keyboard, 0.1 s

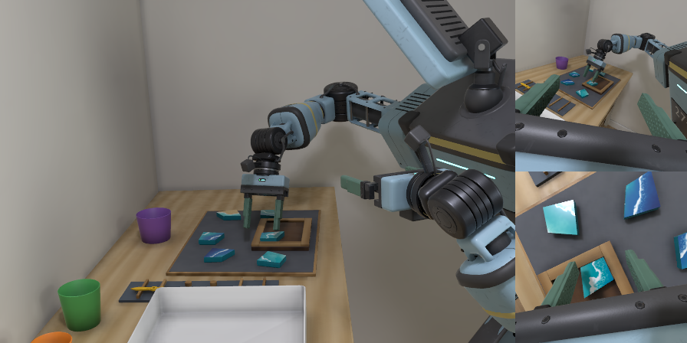R -17 499 1388, -14 91 -39, -94 1 35, 66. L 184 268 938, -35 7 94, 94 2 35, 110. Base. Camera 567, -1 25 97, 100 5 0

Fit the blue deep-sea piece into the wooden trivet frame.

R> a16 f1 s7 e2
